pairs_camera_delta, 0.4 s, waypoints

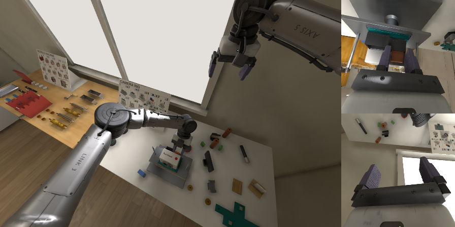R 193 -141 394, 0 60 80, -99 -13 9, 94. L 44 202 626, -21 88 42, 91 33 -25, 35. Base. Camera 779, 0 -60 -80

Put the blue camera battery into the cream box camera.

R: position x=+0 y=+0 z=+0 | L: position x=-10 y=-42 z=-56 rotation rx=+1.6 ry=+1.0 rz=-0.4 grip=+17 | base forward=+0 left=+0 turn_left=+0.0
